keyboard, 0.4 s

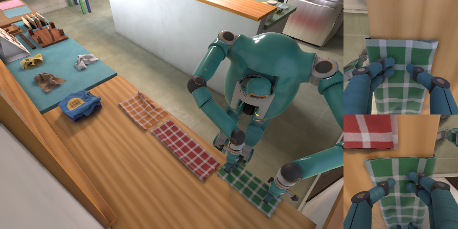R 299 960 490, 7 99 -13, 71 4 70, 21, tips 0 -19 146, 12 21 148, -12 17 146. L 442 962 348, -4 100 -3, -73 -5 -69, 22, tips 0 19 146, 12 -20 147, -12 -20 147. Base. Camera 1761, 0 74 67, 100 0 0

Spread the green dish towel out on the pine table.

R> a17 s14 x1 index 0 -2 0 L> a17 r1 s15 x2 index 0 1 0 middle 0 1 0
